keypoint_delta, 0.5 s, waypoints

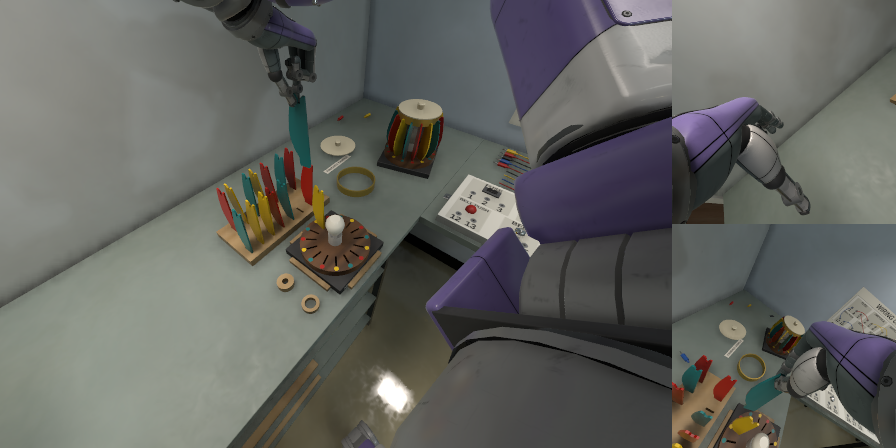R -73 195 459, 6 99 8, 61 -10 79, 0, tips 15 41 124, 17 54 126, 7 45 63, -10 43 56. L -460 145 43, 0 100 0, 65 -1 -76, 96, tips 15 12 123, 21 -106 124, 4 -106 125, -13 -107 122. Base. Head -41 49. Camera 554, 0 76 65, 100 0 0

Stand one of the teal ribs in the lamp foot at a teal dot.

R500561466499499496497500498t503522491i503478489m500500500r500500500 L500497500499501501499499501 B500500500
